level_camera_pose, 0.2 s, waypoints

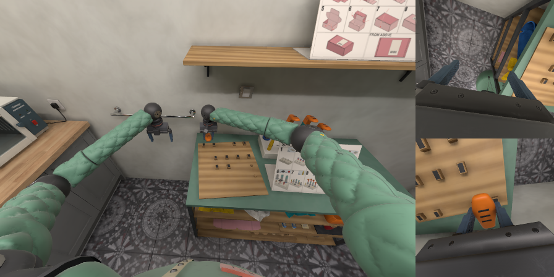R 6 687 708, 0 100 0, -100 0 -6, 44. L -281 628 629, 0 100 0, 100 0 0, 110. Base. Camera 1634, 0 70 71, 100 0 0
R501672427500600500400500494044 L430657407500600500600500500110 B500500500

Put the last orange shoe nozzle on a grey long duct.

R514667428500600500400500496036
